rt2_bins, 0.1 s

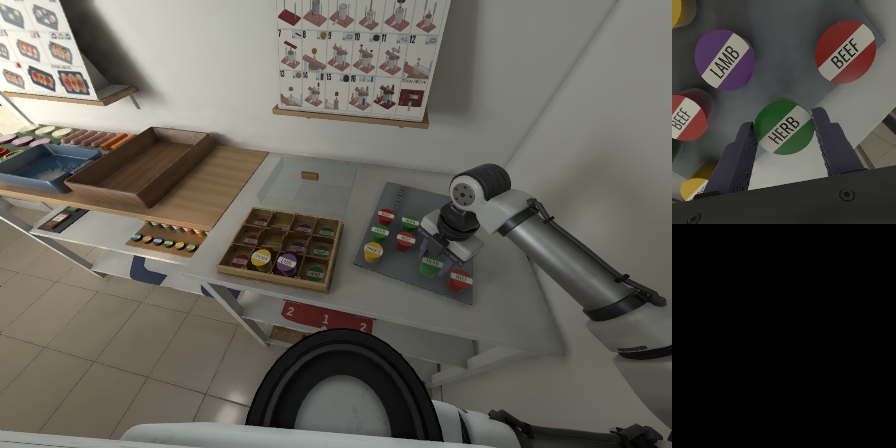R 539 -206 78, 0 0 -100, -79 -61 0, 48. Base. Camera 248 5 534, 65 4 -76, 6 -100 0

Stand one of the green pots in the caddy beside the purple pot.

0 128 143 133 128 128 128 148 128 128 128
